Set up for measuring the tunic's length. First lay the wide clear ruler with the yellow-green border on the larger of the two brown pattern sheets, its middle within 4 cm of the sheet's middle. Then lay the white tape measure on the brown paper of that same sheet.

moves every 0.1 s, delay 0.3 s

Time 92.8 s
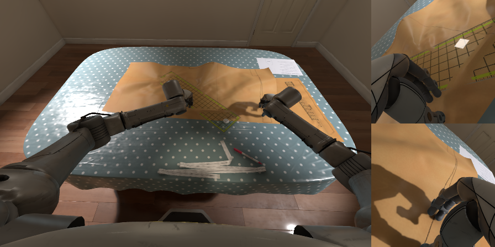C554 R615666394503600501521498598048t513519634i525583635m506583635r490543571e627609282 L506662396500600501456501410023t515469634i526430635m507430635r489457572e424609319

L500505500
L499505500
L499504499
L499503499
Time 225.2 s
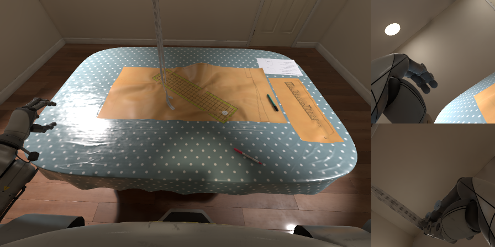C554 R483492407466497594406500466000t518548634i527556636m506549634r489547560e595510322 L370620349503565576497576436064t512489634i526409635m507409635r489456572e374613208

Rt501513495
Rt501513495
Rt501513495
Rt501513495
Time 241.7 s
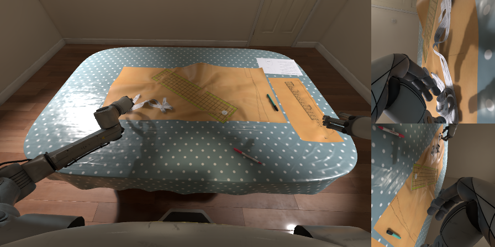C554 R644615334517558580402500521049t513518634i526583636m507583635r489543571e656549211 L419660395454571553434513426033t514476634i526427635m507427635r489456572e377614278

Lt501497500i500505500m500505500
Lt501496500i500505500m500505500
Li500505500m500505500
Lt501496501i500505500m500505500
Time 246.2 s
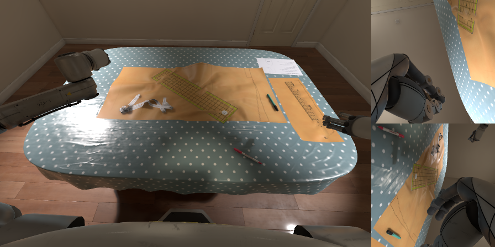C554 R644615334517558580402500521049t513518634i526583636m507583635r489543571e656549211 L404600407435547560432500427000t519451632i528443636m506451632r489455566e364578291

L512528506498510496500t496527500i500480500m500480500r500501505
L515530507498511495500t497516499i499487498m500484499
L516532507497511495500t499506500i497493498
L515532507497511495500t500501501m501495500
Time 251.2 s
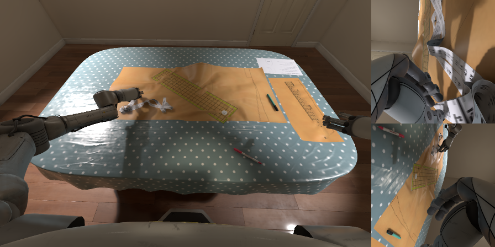C554 R644615334517558580402500521049t513518634i526583636m507583635r489543571e656549211 L429665425493567574404515477010t516466634i525440636m507439635r489456571e387596308

Lt501494500m500505500
Lm500504500
Lt501495500
Lt501494500
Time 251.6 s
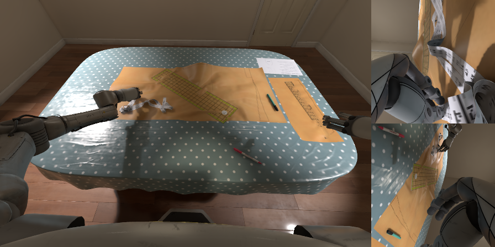C554 R644615334517558580402500521049t513518634i526583636m507583635r489543571e656549211 L429665425493567574404515477000t517460634i526447635m507446635r489456571e387596308

Lt501493500
Lt501492499
L498501499t501490497m499505498
Lt502479492i497508497m499510495r500500497
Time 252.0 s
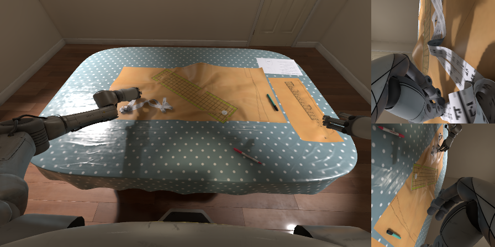C554 R644615334517558580402500521049t513518634i526583636m507583635r489543571e656549211 L429665425493567574404515477000t517458635i526447635m507448636r489456571e387596308

Lt504470486i495513494m498514491
Lt504469485i495515494m498514491r500500497
Lt504470486r500500497
Lt503471486r500500497
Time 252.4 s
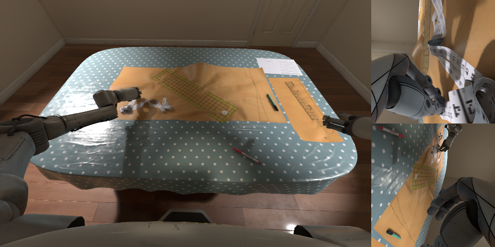C554 R644615334517558580402500521049t513518634i526583636m507583635r489543571e656549211 L429665425492567574404515477000t518454635i526446635m507449636r489456570e387596308

L500501498t503471486r500500497
Lt503471486r500499497
L499501498t503471486r500499497
Lt503471486i494513494r500499497
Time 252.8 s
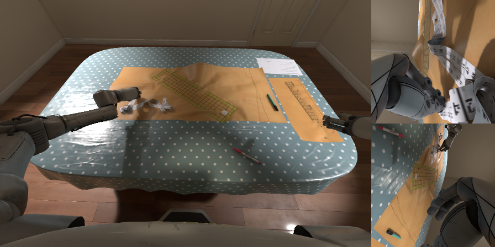C554 R644615334517558580402500521049t513518634i526583636m507583635r489543571e656549211 L429665425492567574404515477000t518453635i527447635m507450635r489456566e387596308

Lt503471486r500499497
Lt503471486
Lt503471486r500499498
Lt503471486r500499499
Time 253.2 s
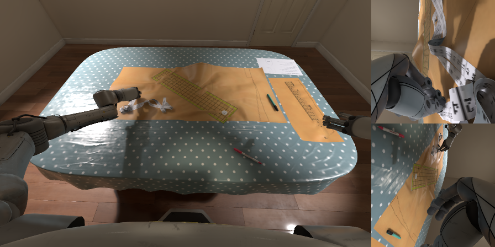C554 R644615334517558580402500521049t513518634i526583636m507583635r489543571e656549211 L429665425492567574404515477000t518453635i527448635m507451634r489455563e387596308

Lt504471486
Lt504470486
Lt504470486
Lt504470486
Lt504470486
L499498499t504470486
L499494499t504470486
L499487499t504470486
L499481498t504470486
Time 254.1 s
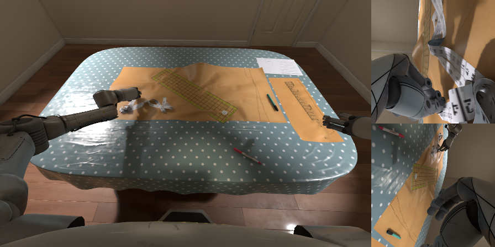C554 R644615334517558580402500521049t513518634i526583636m507583635r489543571e656549211 L429665425492567574404515477000t518453635i527448635m507451634r489454560e386596307

L498475497t504470486
L495470496501499501500t504470486
L492466494502499503500t500501500i499497501m500494501r500501503
L489464491503498505500i499496501r500502506
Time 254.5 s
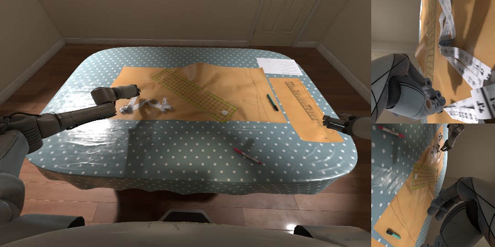C554 R644615334517558580402500521049t513518634i526583636m507583635r489543571e656549211 L429657424492567574404515477000t518453635i527449635m507451634r489454560e383591307

L487462489504498505500t500501499m500494501r500502508
L485462487504498505500i500499500m500498501r500501507
L484462488505498506500t500498499i500501499m499500500
L484463488505497506500t501495499i500503499m500502499r500500501
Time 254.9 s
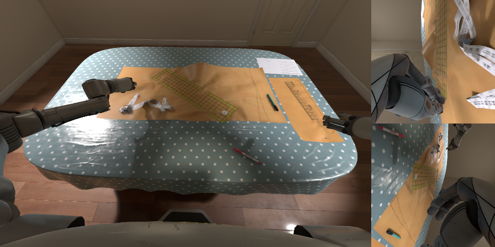C554 R644615334517558580402500521049t513518634i526583636m507583635r489543571e656549211 L424642421486563576404510474000t518455635i526444636m507446635r489456566e374585301

L484462489504497506500i499503499m500502499r500500498
L484461490504497505500r500500497
L483461492504497504500t501497499i499502499
L482462493503497503500t500498499
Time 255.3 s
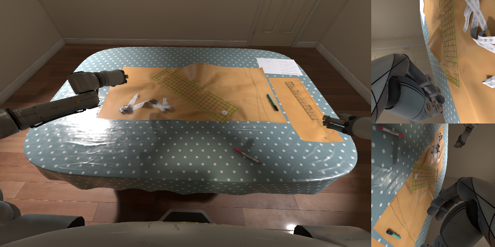C554 R644615334517558580402500521049t513518634i526583636m507583635r489543571e656549211 L418628417478557579404504471000t518454634i527444636m506446635r489456569e368580296

L482462494503496502500r500500501
L482462495503496501500t501497499
L483465496503497501500t501496499i499503499r500500501
L485470497502497501500r500500499
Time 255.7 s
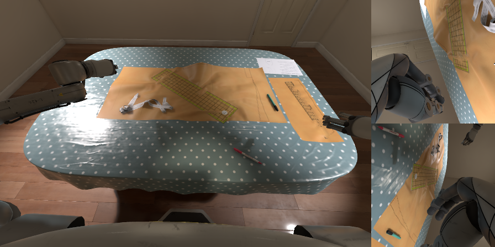C554 R644615334517558580402500521049t513518634i526583636m507583635r489543571e656549211 L411611414472551581406500467000t518454634i527444636m506446635r489456567e362570290

L489479498502498500500r500500498
L492486498501498500500
L496493498i499502499
Lr500500501
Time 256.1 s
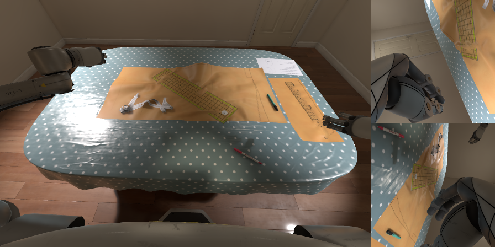C554 R644615334517558580402500521049t513518634i526583636m507583635r489543571e656549211 L404597413467548581407500462000t518454634i527444636m506446635r489456567e359561287

Lr500500501
hold
hold
Lr500500499
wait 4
Li499503499
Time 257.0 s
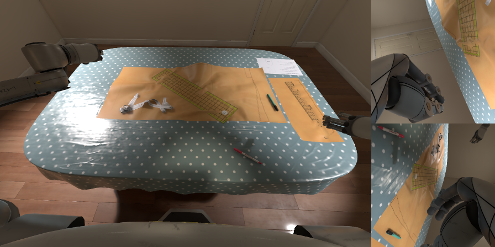C554 R644615334517558580402500521049t513518634i526583636m507583635r489543571e656549211 L403595413466548581408500461000t518454634i526444635m506446635r489456566e358558285

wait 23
L496500494500501500500i499502500
L493501487t499506500i501494501m501492501r500500502
L487503476499502500500t496523501i502478502m501477502r500500504
L482504468499504500500t495532500i501467500m501466501r500501505
L478506460498505499500t495529499i499476499m499475499
L475507456498505499500i498484498m499484499
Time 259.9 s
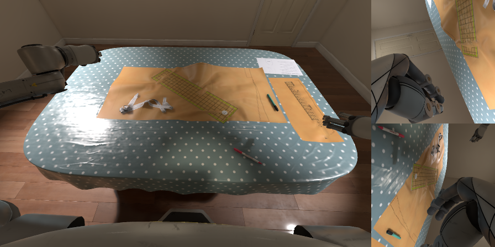C554 R644615334517558580402500521049t513518634i526583636m507583635r489543571e656549211 L400596408467548581407500463006t517460635i527437637m507438636r489456568e355557280

L474508454498505499500m499493499
L475508455498505499500m500496500
L476508458498505500500
L478507460498504500500
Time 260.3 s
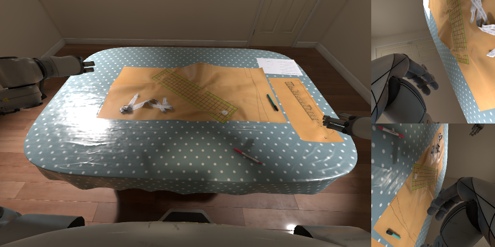C554 R644614334517558580402500521049t513518634i526583636m507583635r489543571e656549211 L391598393473550582405500469060t512488634i526411636m507411636r489457571e351552268

L478506461498504500500
L479506462498504499500
L478507461498504499500e500495468
L476507458498504500500e501497466
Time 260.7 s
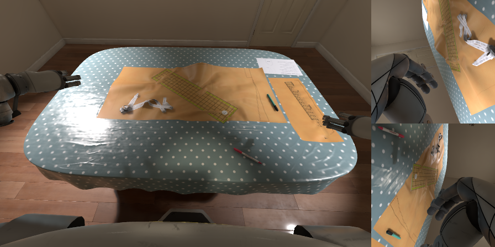C554 R644614334517558580402500521049t513518634i526583636m507583635r489543571e656549211 L382601375479553582403500475064t512489634i526409636m507409636r489457571e348548250

L475507456497504500500e502497465
L477507459498504499500e503497469
L479506466498504499500e502500473
L485503476e502504482
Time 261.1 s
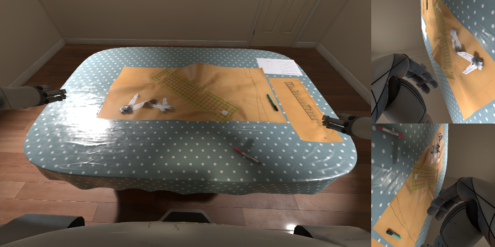C554 R644614334517558580402500521049t513518634i526583636m507583635r489543571e656549212 L371605356485556582402500482064t512489634i526409636m507409636r489457571e348545232

L490502485499501500500e501507487
hold
L498500498
hold
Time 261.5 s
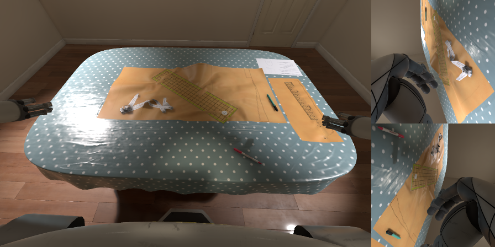C554 R644615334517558580402500521049t513518634i526583636m507583635r489543571e657549212 L365607345489557581401500486064t512489634i526409636m507409636r489457571e349547223

hold
hold
hold
hold
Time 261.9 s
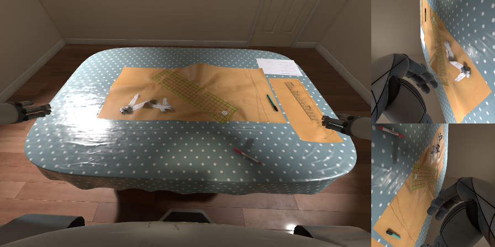C554 R644615334517558580402500521049t513518634i526583636m507583635r489543571e657550212 L365608345489558581401500486064t512489634i526409636m507409636r489457571e349548222

hold
hold
hold
hold
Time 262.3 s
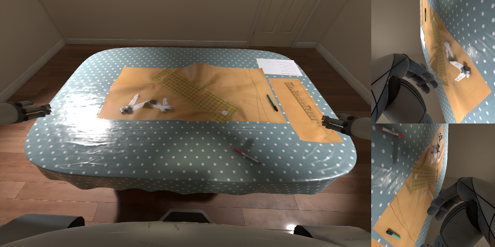C554 R644615334517558580402500521049t513518634i526583636m507583635r489543571e657550212 L365608345489558581401500486064t512489634i526409636m507409636r489457571e349548222

hold
hold
hold
hold
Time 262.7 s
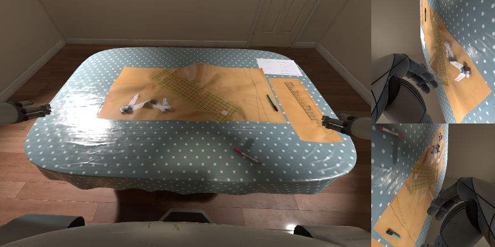C554 R644615334517558580402500521049t513518634i526583636m507583635r489543571e657550212 L365608345489558581401500486064t512489634i526409636m507409636r489457571e349548222

done
